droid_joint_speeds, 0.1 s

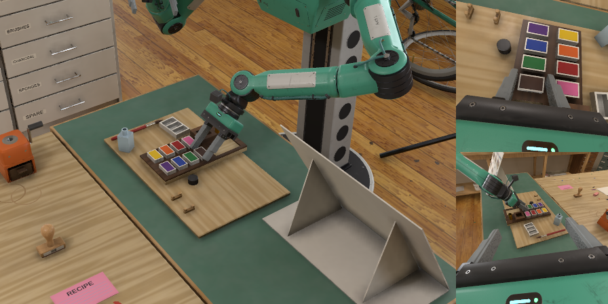R joints 28 28 -7 129 -103 75 -26, 528 -125 1075, 42 85 -31, 91 -37 19, 110. L joints 77 54 -98 111 -149 55 75, 664 249 848, 71 -6 -71, -9 -100 0, 48. Torso joints 591. Camera 1593 1439 1975, -52 -61 -60, -76 65 0

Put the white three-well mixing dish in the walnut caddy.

[0.00, 0.00, 0.00, 0.00, 0.00, 0.00, 0.00, 0.00, 0.08, 0.04, 0.04, 0.10, 0.11, 0.09, -0.05, 0.56, 0.001]
